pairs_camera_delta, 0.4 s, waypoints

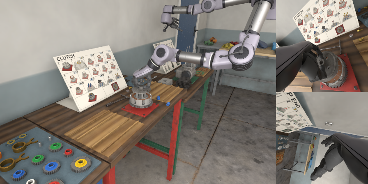R 354 -553 1655, 85 32 41, -19 -54 82, 96, tips 15 -12 123, 26 105 124, 5 106 125, -16 106 122, -40 102 103. L 14 -17 984, -2 91 41, 98 10 -16, 9, tips 15 -29 108, 22 -60 110, 5 -45 63, -12 -43 55, -28 -40 51. Base. Camera 492, 2 -92 -40

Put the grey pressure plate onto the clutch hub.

R: position x=+0 y=+0 z=+0 thumb thumb_x=+0 thumb_y=+0 thumb_z=+0 index index_x=+0 index_y=+0 index_z=+0 | L: position x=+0 y=+1 z=+0 rotation rx=-0.5 ry=-0.2 rz=-0.2 grip=-9 thumb thumb_x=+3 thumb_y=-12 thumb_z=-5 index index_x=-1 index_y=+11 index_z=-6 middle middle_x=+0 middle_y=+0 middle_z=+0 ring ring_x=+0 ring_y=+0 ring_z=+0 little little_x=+0 little_y=+1 little_z=+1 | base forward=+0 left=+0 turn_left=+0.0
